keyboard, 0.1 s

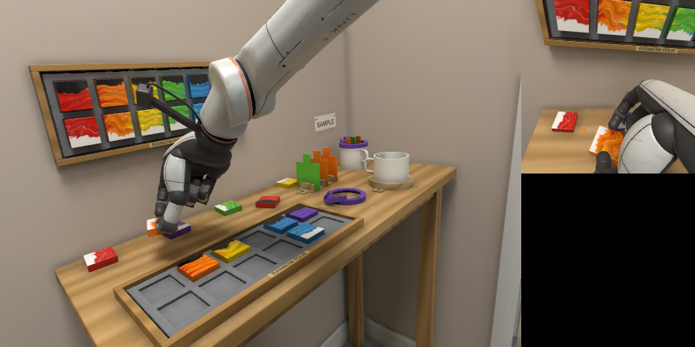R -202 213 513, -44 89 -16, -35 -1 94, 26, tips 24 33 155, 24 97 157, 9 64 89, -14 61 79, -31 60 72. Base. Camera 280, -3 26 97, 100 10 0

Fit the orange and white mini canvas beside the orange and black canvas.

> d3 s3 q2 x15
